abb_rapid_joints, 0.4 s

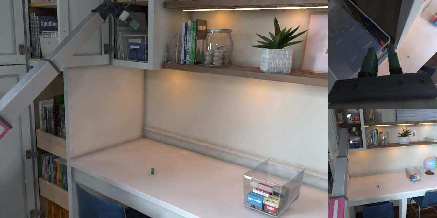R joints -88 130 327 361 -29 -85 26, 59 1054 788, 50 62 -61, 79 -61 3, 23. Camera 1510 -387 769, -63 74 -22, 76 65 2
MoveAbsJ [-88.2,130.1,327.5,360.7,-28.8,-84.8,25.7], vmax, fine, tool0;
g_MoveTo 22.6;

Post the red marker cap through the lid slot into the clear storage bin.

MoveAbsJ [-88.1,132.6,309.4,341.9,-20.0,-91.7,20.5], vmax, fine, tool0;
g_MoveTo 62.6;
